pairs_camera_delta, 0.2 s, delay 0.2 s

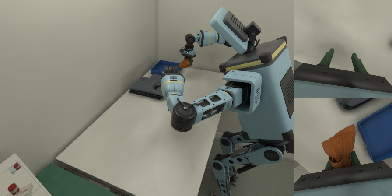R 337 -278 1686, 3 84 54, -74 -34 58, 34. L 131 42 1193, 2 84 55, 11 -55 83, 56. Base. Camera 839, -2 -84 -55

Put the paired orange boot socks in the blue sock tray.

R: position x=+0 y=+0 z=+0 rotation rx=+0.0 ry=+0.0 rz=+0.0 grip=-1 | L: position x=+0 y=+0 z=+0 | base forward=+44 left=-15 turn_left=+7.9
